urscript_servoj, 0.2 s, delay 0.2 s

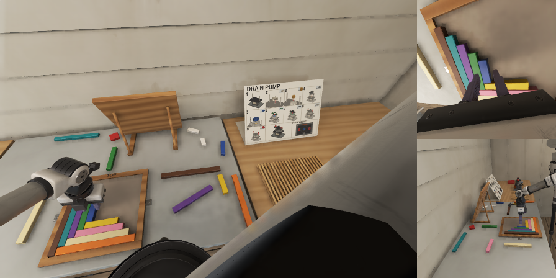R joints -72 106 112 119 100 68 153, 661 174 58, 10 21 -97, -37 -90 -24, 30. Torso joints 666. Base. Camera 236 -44 658, 57 -38 -73, -56 -83 0
servoj([-1.2556, 1.8560, 1.9537, 2.0855, 1.7394, 1.1877, 2.6774])
rq_move(186)
set_torso([0.666])
set_base([0.000, 0.000, 0.0000])

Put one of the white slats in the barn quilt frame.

servoj([-1.1174, 1.8729, 1.8528, 2.1346, 1.6737, 1.2806, 2.3317])
rq_move(167)
set_base([0.000, 0.000, -0.0001])
